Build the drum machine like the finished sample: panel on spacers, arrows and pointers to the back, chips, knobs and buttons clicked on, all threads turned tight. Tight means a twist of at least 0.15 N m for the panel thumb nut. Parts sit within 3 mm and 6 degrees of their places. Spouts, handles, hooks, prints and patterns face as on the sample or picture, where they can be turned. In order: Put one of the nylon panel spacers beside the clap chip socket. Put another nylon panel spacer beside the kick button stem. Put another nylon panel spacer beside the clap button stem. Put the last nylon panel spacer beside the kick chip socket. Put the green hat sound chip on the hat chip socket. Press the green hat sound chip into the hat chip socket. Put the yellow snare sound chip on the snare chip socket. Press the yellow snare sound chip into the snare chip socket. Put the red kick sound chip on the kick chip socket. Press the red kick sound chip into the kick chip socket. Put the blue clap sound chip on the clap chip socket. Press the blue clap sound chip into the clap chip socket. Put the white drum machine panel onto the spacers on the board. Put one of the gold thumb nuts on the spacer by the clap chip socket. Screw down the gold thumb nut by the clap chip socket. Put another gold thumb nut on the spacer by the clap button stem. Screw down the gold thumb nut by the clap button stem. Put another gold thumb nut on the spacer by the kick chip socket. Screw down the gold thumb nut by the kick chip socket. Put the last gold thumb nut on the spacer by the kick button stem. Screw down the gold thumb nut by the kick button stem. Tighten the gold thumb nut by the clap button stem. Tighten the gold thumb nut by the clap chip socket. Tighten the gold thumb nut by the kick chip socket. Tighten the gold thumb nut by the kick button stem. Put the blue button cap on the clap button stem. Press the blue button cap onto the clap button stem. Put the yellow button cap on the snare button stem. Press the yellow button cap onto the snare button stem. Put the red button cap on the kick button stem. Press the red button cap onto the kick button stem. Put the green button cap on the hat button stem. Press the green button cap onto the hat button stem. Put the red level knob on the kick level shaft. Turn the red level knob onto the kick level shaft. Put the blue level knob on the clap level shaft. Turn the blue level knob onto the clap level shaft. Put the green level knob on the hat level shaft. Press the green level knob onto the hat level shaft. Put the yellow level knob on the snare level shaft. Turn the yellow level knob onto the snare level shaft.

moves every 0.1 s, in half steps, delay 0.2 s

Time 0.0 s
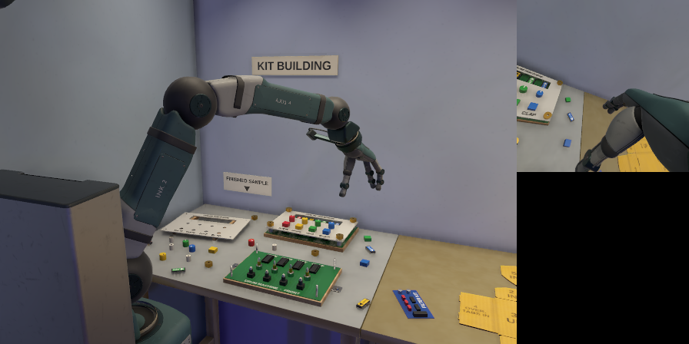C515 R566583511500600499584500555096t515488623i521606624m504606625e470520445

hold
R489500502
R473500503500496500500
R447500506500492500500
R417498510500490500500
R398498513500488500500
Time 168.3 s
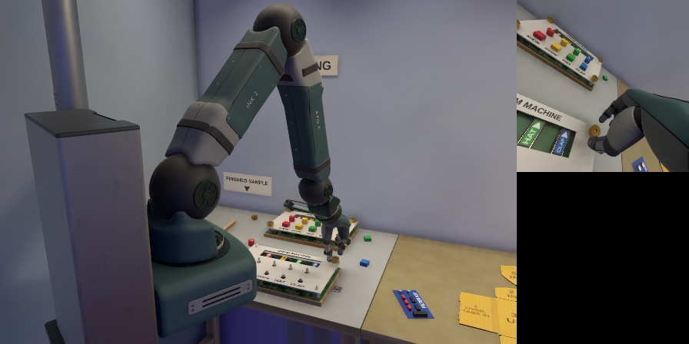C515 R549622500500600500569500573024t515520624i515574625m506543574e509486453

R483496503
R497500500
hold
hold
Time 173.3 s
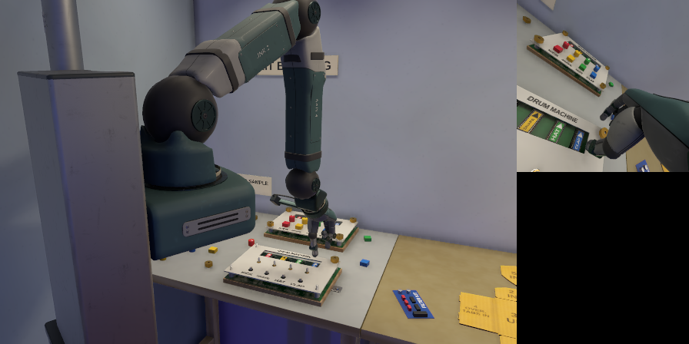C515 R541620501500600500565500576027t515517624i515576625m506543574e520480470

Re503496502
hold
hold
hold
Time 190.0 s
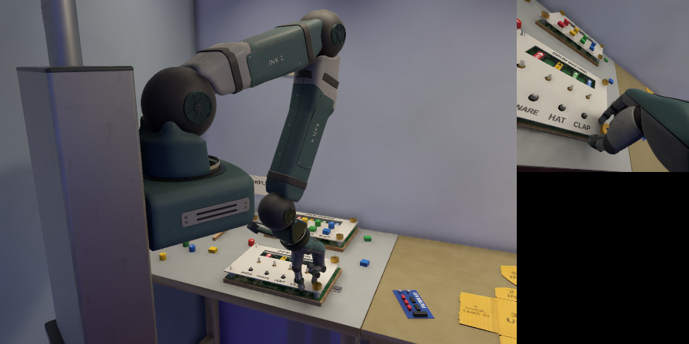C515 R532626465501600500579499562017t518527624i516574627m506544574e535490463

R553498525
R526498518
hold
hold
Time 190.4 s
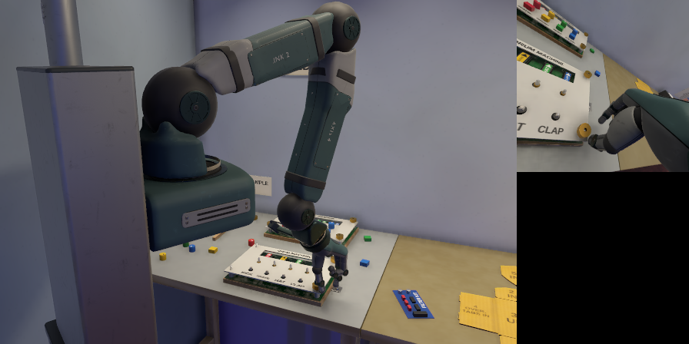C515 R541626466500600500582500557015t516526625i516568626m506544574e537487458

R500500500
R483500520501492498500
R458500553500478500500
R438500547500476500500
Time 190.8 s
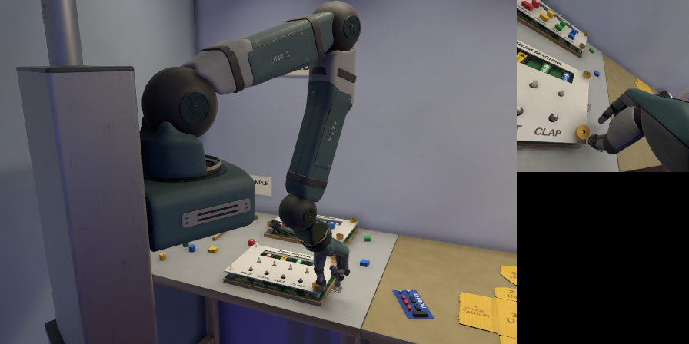C515 R539626468500600500580500560015t509525624i515568626m506544574e536488460

R431500505500486500500t515503501
R462500461500504500500t516510500
R517500427502524501500t504504500
R557500447502528501500t499501500
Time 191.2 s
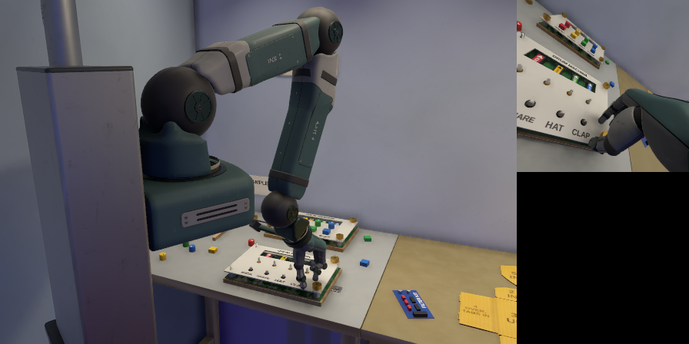C515 R529626468500600499575500566015t516525625i516568626m506544574e532490466

R563502493
R538500544498494499500
R484500572498478499500
R462498547500480500500
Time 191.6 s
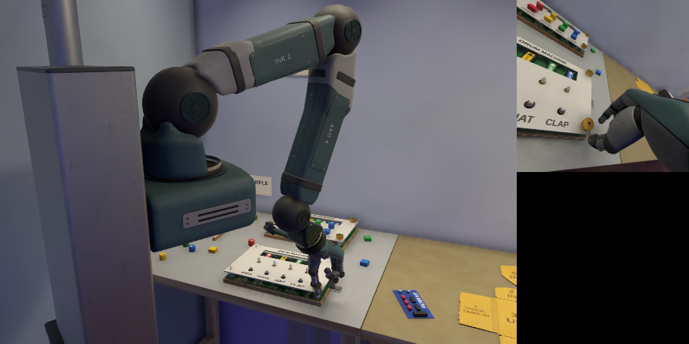C515 R539626468500600500580500560018t508523624i515568626m506544574e536488460

R476496493501498498500t514508500
R494498467501510498500t513513499
R501500474t506508499
Rt500501500
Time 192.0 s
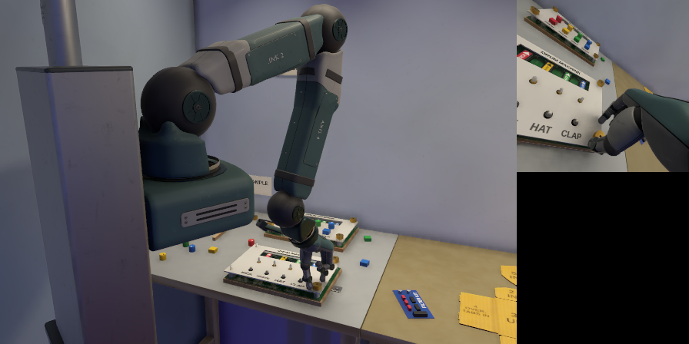C515 R534626468500600500578500563015t516526624i516568626m506544574e534489463

R497500500t497499500
hold
Rt498499500
hold
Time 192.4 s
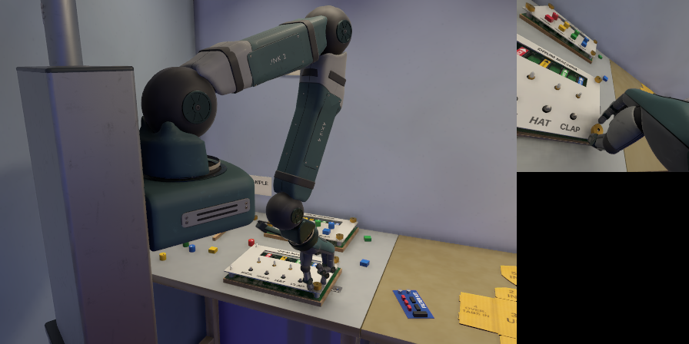C515 R534626467500600500578500562014t516527624i516568626m506544574e534489463

hold
R473502508500492500500
R454502507500488500500
R488500475500504500500
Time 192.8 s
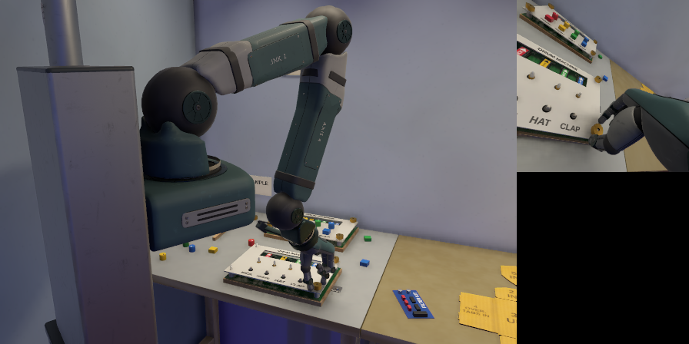C515 R532626468500600500577500564014t515527624i516568626m506544574e534489464

R540500447500524500500
R565502470499522502500i499499499
R562500512499506502500i499492498
R515498559500486500500i499498499
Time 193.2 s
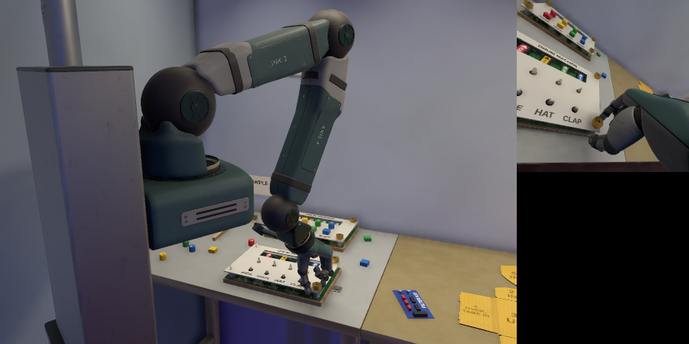C515 R536626463500600500582500557015t515526624i516569626m506544574e538490459

R459500572500474497500
R436500528501480498500t508501501
R438500476502496501500t525504503
R487502442502516501500t518508500
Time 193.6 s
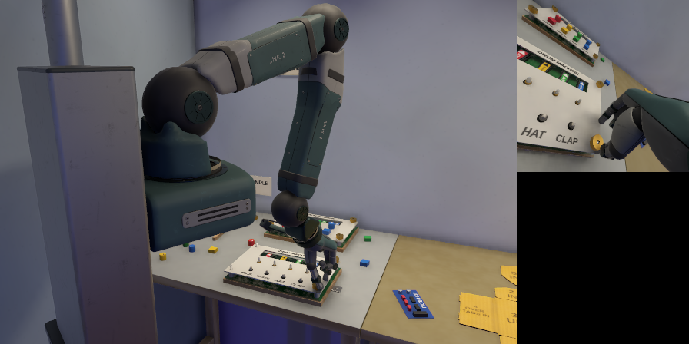C515 R532626472501600500574500567020t503520624i515567625m506544574e531488466

R540500430500528500500t504502500
R565500467499522502500t499500500
R559500517499506502500t496499500
R513500561498486499500i500498500
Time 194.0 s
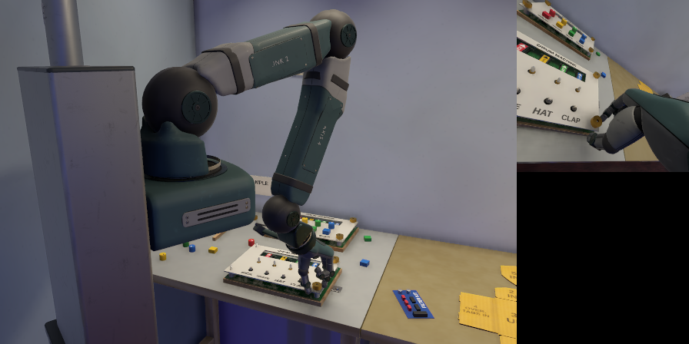C515 R536626462500600500582500557015t518527624i515569625m506543574e538490459

R466500569498476499500
R463498521501488498500t508502501
R485496472501506498500t520510501
R499498467500510500500t513512499
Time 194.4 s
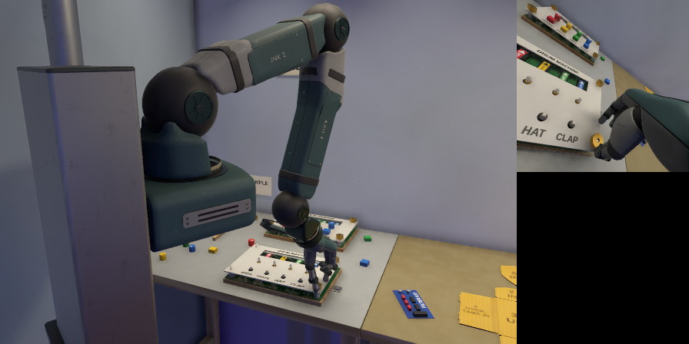C515 R534626471500600500576500565023t508518625i515567625m506543574e532488465

R502500484t504505499
Rt498500500
Rt496499500
hold
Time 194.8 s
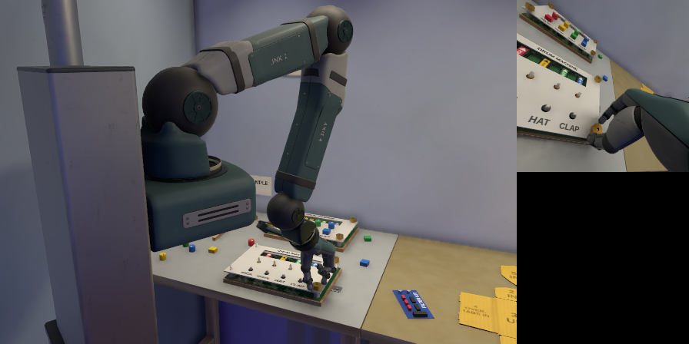C515 R534626467500600500578500562013t518528624i515567625m506543574e534489463

hold
Rt499499500
R500498500t499493500i500507500
R500484500t500490500i500509500
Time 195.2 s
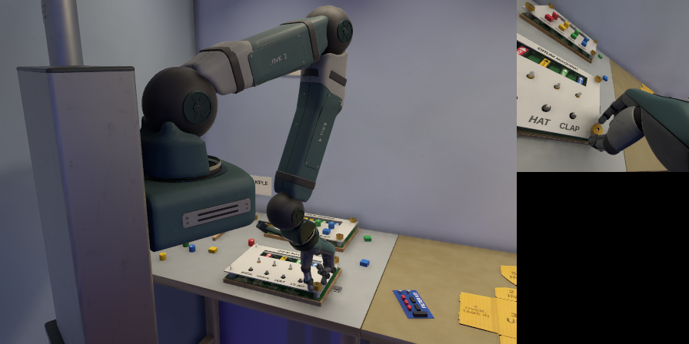C515 R534626467500600500578500562014t516527624i515567625m506543574e535489463

R493470503500498500500t500492500
R468470517500488500500
R441478535500478500500
R423486546500470500500
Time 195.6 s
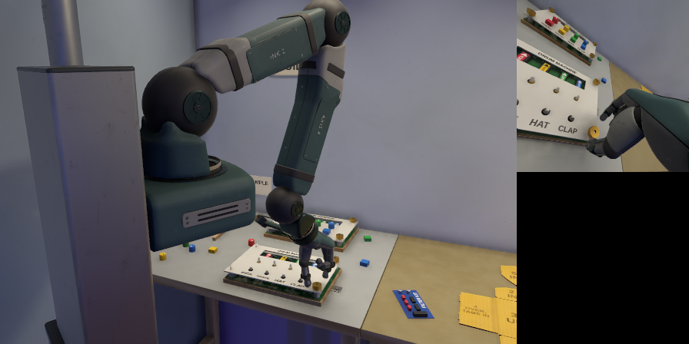C515 R531621468500600500576500565027t515518624i515576625m506544574e531484464

R414496549500466500500
R411500550502464501500
R411500550502464501500
R411500550502464501500
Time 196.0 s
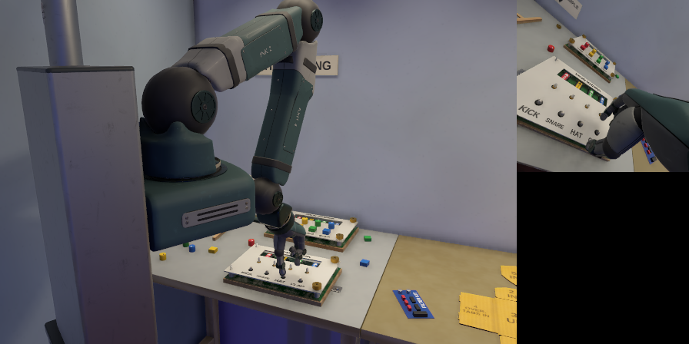C515 R514619478501600500558500582028t515517624i515576625m506544574e517483476

R411500550499464502500
R408500548499464502500
R405500548502464501500
R403500547502464501500
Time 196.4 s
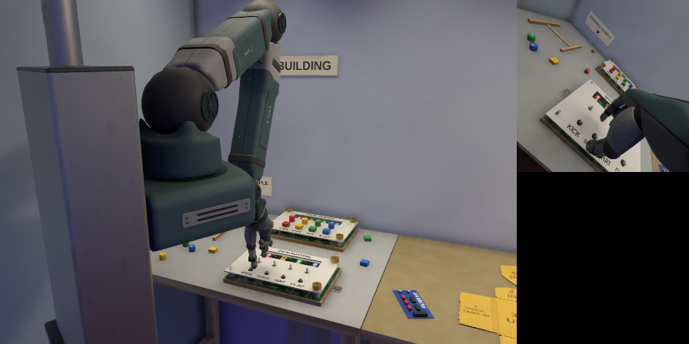C515 R496619489501600499534501594028t515517624i515576625m506544574e499482486

R400500545502464501500
R397498542502466501500
R410500534499470502500
R445500520499484502500
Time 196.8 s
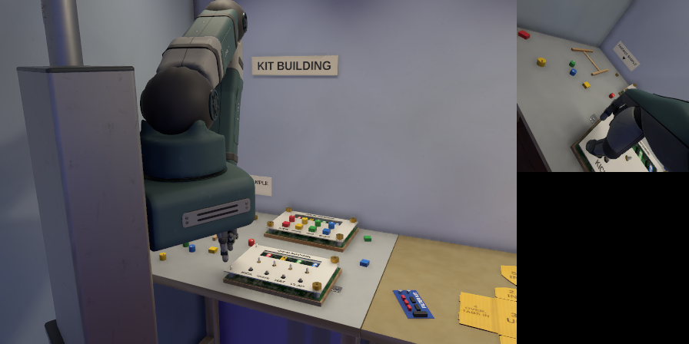C515 R472619499501600500505500600028t515517624i515576625m506544574e478481490

hold
hold
hold
R500492510
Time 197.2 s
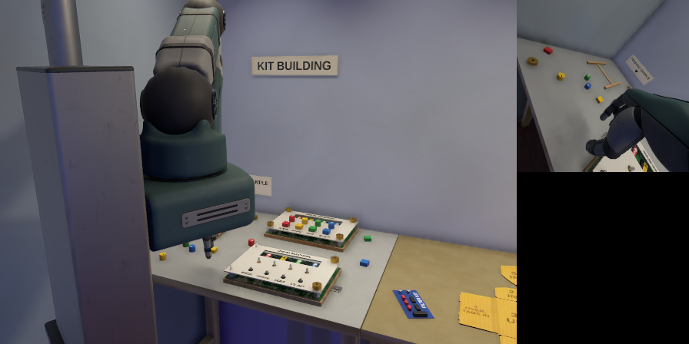C515 R468619501500600500501500600028t515517624i515576625m506544574e472480490

R506484526
R516484553500504500500
R524490578500506500500
R528494593500508500500
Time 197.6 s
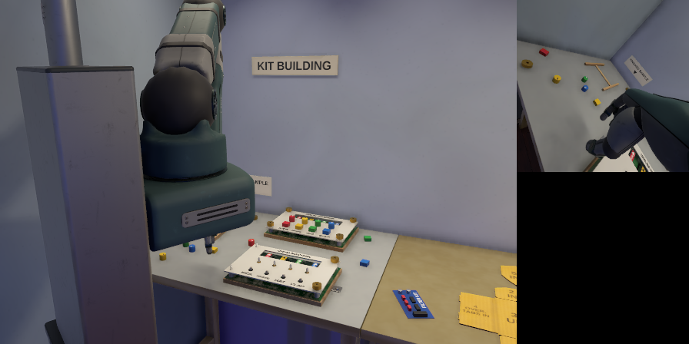C515 R469617507500600500502500600028t515517624i515576625m506544574e473477488

R529498598500506500500
R530498600501506498500
R530498600503506500500
R529498598
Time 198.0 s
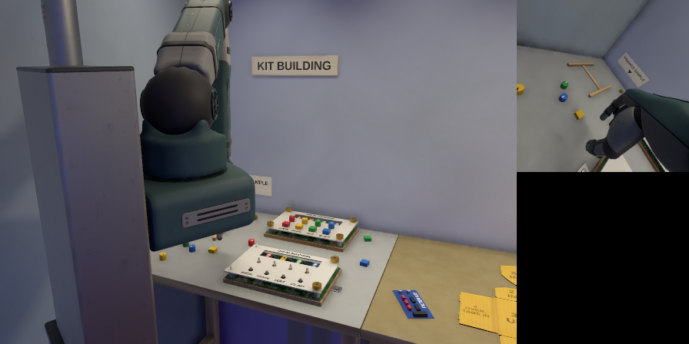C515 R475616528500600500507500600028t515517624i515576625m506544574e476476488

R530498597500504500500
R530498597500504500500
R530500597502504501500
R529498598503504500500
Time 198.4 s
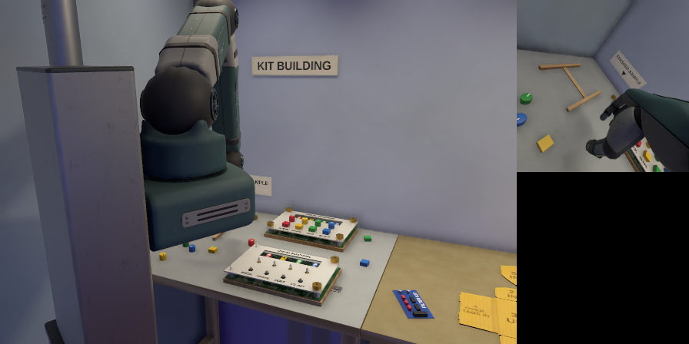C515 R482616552500600500510500599028t515517624i515576625m506544574e479481490

R529498598
R530498597500502500500
R530500597500504500500
R529502598
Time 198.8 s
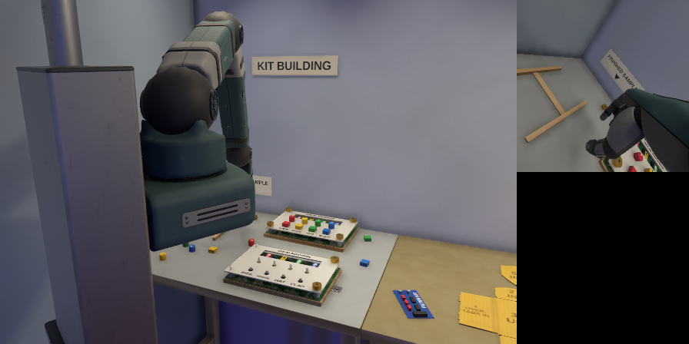C515 R487616571500600499512501599028t515517624i515576625m506544574e481490493

R526508594503502500500
R524530581503502500500
R519552563
R511554537
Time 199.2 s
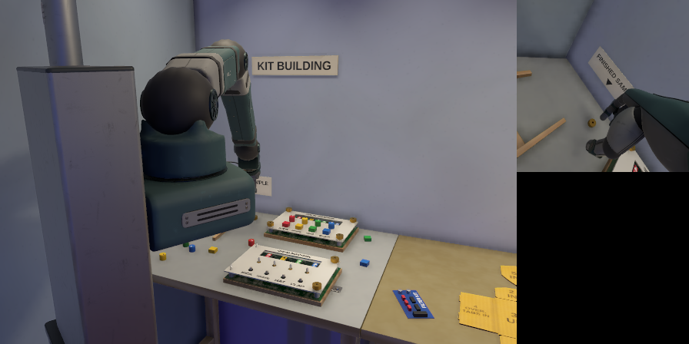C515 R494621592500600499514501599028t515517624i515576625m506544574e483507497

R505542513
R502522501
hold
hold
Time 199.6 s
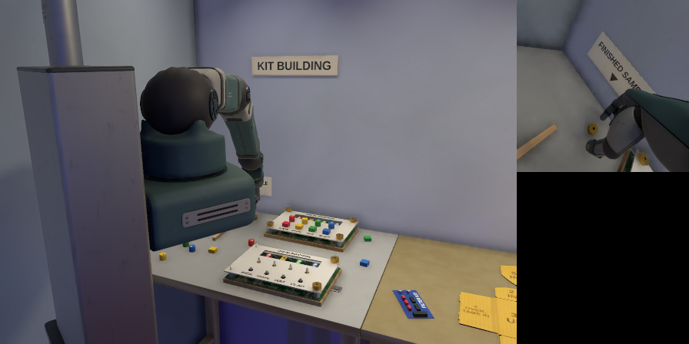C515 R495628596500600500514500599028t515517624i515576625m506544574e484522497

hold
hold
R501504508t500506500i500495500
R504510515
R505520513500502500500
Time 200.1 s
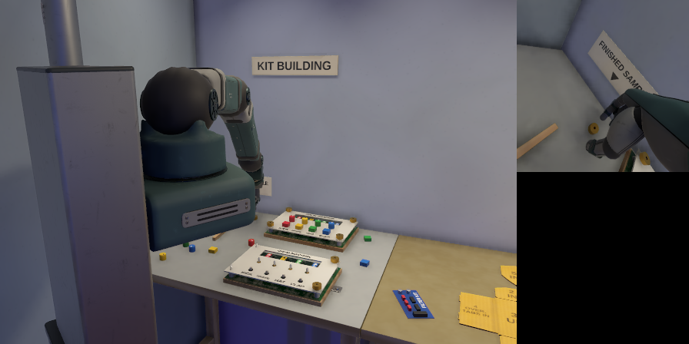C515 R495628596500600500514500599026t515518624i515575625m506544574e484523497

R503526510t500504500i500496500
R501524506t500503500i500496500
R500518503500500500500t500503500i500496500
R500510500t500504500i500496500
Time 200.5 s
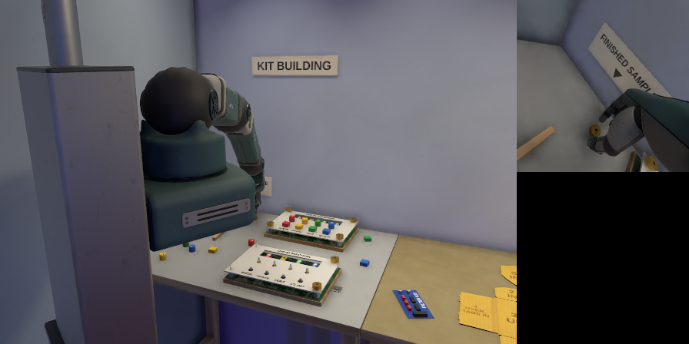C515 R495633599500600500515500599018t515524624i515570625m506543574e484533496

Ri500496500
Rt500504500i500496500
Rt500504500i500495500
Rt500504500i500495500
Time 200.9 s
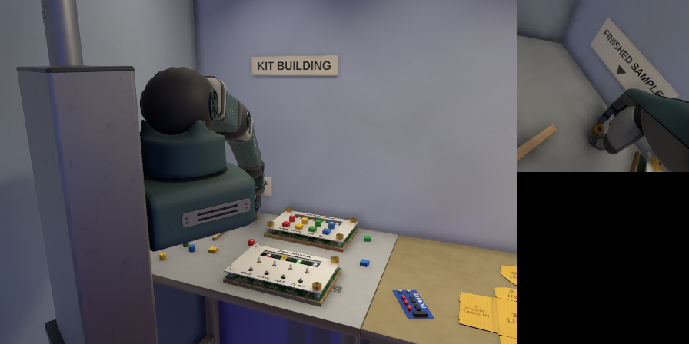C515 R495634599500600500515500599011t515528624i516565625m506543574e484535496

Rt500504500i500495500
Rt500502499i500497499
Rt500507497i501492497m500500498
Rt501512496i502488496m500500497
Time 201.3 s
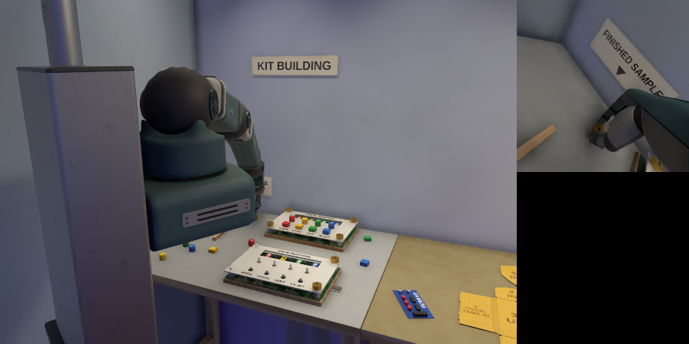C515 R495634599500600500515500599008t515530625i515563626m506543574e484535496

Rt501513496m500500497
R500496500m500500497
R500484500m500500497
R501466498m500500497
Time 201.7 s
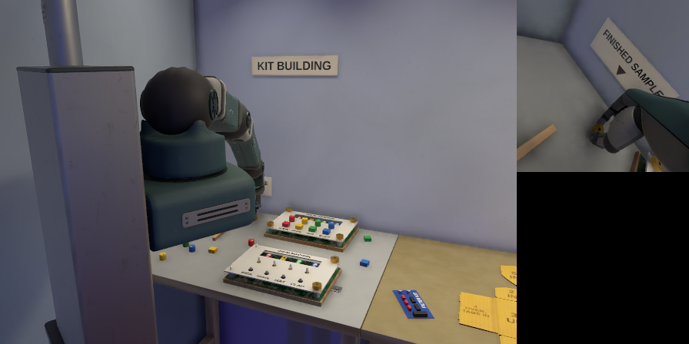C515 R495634599500600500515500599007t516531624i516562625m506544571e484534496

R502442484
R503428465t501512497i502488496m500500497
R503440436500502500500
R503466409
